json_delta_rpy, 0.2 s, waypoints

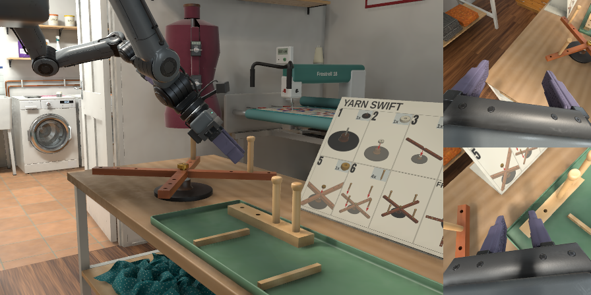R 372 -595 142, 55 -43 -72, -62 -79 0, 40. L 538 83 286, 40 -72 -56, -90 -43 -9, 94. Base. Camera -208 -1422 331, 54 83 -17, 84 -55 0

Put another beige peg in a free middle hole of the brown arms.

{"right": {"position": {"x": -16.0, "y": -50.1, "z": -12.9}, "rotation": {"roll": 0.6, "pitch": 0.9, "yaw": -2.7}}, "left": {"position": {"x": 0.1, "y": -0.1, "z": 0.0}}, "base": {"forward": 0.0, "left": -0.1, "turn_left": 0.0}}
